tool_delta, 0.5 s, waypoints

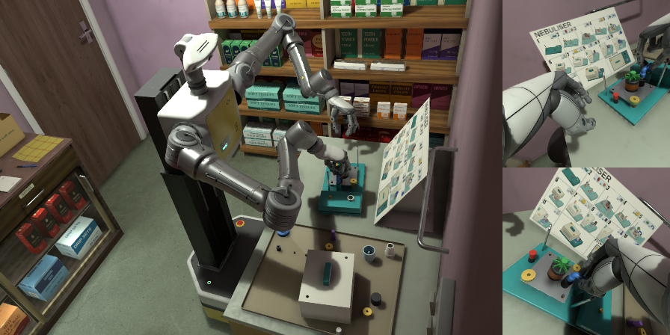R 140 1067 1150, 7 100 2, 97 -6 -25, 7, tips 17 39 134, 26 62 135, 7 62 134, -11 47 60. L 196 1060 1383, -12 93 -36, -83 11 54, 32, tips 15 -27 134, 26 -75 135, 7 -75 135, -11 -44 71. Base. Camera 1168, -12 65 75, 98 18 0

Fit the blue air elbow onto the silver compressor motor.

R500500500500500500505t500497500i500503500m500502500r500500500 L500499500t500500500r500500500 B500500500
